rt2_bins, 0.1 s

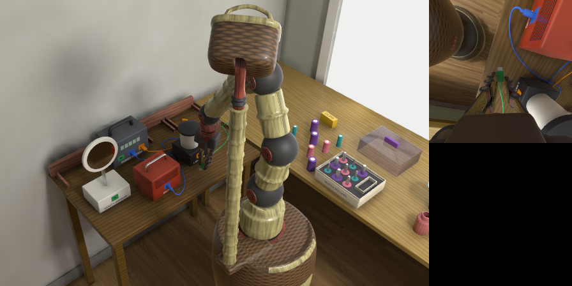R 403 -4 870, 13 0 -99, 87 47 12, 16. Base. Camera -783 827 2221, 61 -45 -65, -58 -81 2

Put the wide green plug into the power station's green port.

0 125 142 134 132 120 118 238 128 128 128
